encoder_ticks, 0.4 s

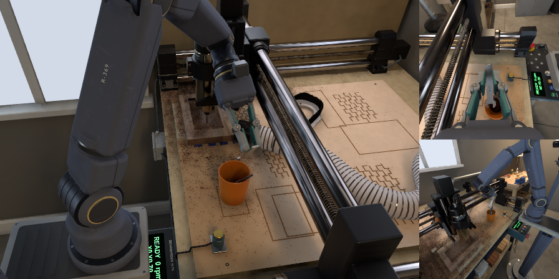R joints -31 21 19 110 -44 93 -28, 403 98 218, 15 -79 -59, -99 -13 -7, 13. Camera 238 -408 681, 12 75 -65, 99 -16 1
1696,2287,2269,3302,1546,3109,1727,13

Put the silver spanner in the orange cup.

1687,2324,2309,3335,1495,3110,1718,0
